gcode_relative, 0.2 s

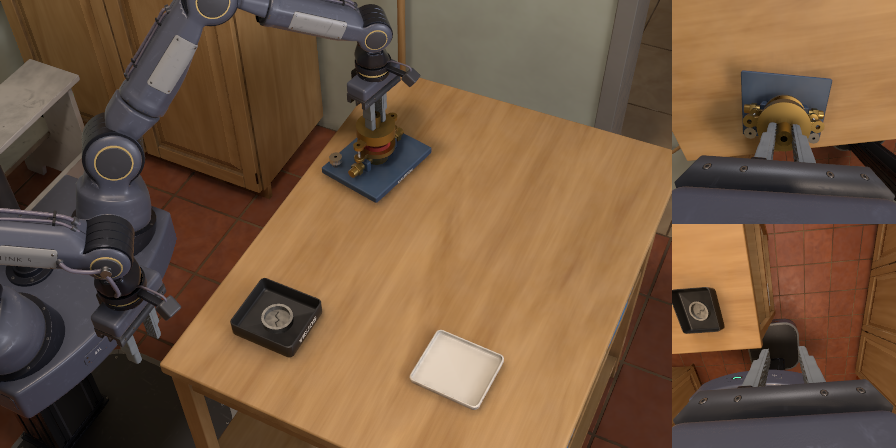R 364 -128 238, 0 0 -100, 0 -100 0, 40. L 408 581 126, 0 0 -100, -22 -97 0, 22. Base. Camera 1070 -698 1408, -35 57 -74, 89 46 -6

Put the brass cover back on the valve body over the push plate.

T2 G91 G1 X0.2 Y0.6 Z-1.4 A0.0 B0.0 C0.0 S0.0
